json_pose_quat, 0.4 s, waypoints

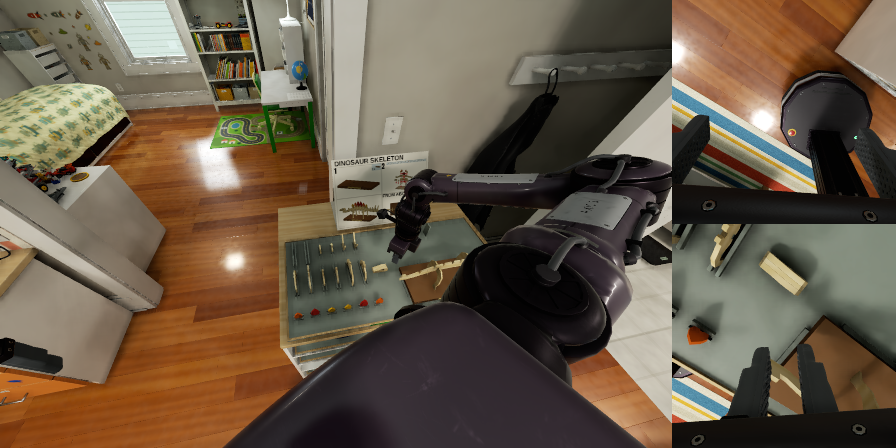R 299 -471 966, 0 0 -100, 22 -98 0, 20. L 420 275 1220, 0 0 -100, 0 -100 0, 110. Base. Head -40 48. Camera 115 -52 1587, 51 -43 -75, -64 -77 0
{"right": {"position": [0.299, -0.471, 0.966], "rotation": [0.001, 0.994, 0.111, -0.002], "gripper": 0.020}, "left": {"position": [0.420, 0.275, 1.220], "rotation": [0.001, -1.000, 0.000, 0.001], "gripper": 0.110}, "base": [0.000, 0.000, 0.000], "head": [-0.697, 0.839]}

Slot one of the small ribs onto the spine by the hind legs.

{"right": {"position": [0.385, -0.370, 0.949], "rotation": [0.000, 0.994, -0.108, -0.002]}, "left": {"rotation": [0.000, -1.000, 0.000, 0.000]}, "head": [-0.696, 0.839]}
